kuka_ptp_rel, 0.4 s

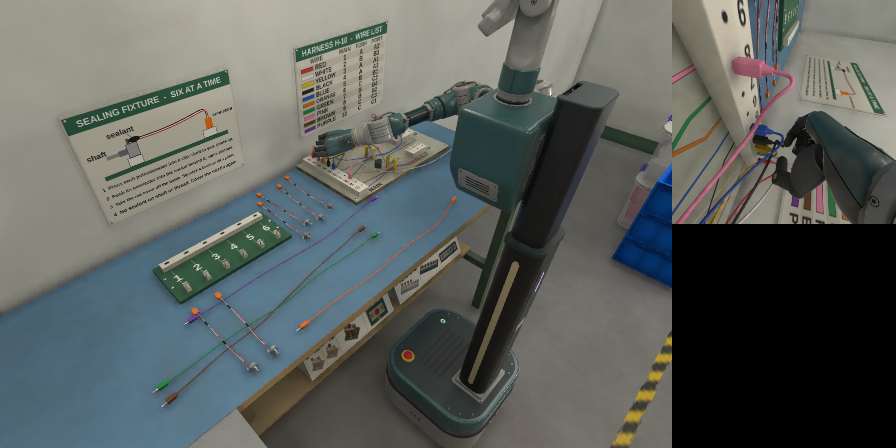R joints 66 33 -90 103 3 -32 7, 618 67 880, 86 2 -50, 4 99 11, 8, tips 18 31 106, 18 63 107, 6 44 74, -10 40 66, -21 39 59. Torso joints 650. Base. Camera -303 884 1608, 55 -53 -65, -70 -72 -1

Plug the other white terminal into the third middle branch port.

PTP_REL {A1 9.02, A2 5.77, A3 -0.23, A4 8.69, A5 11.06, A6 -8.08, A7 1.52}
GRIP(9.1)
SET_thumb({thumb_x 0.0, thumb_y -1.0, thumb_z 0.0})
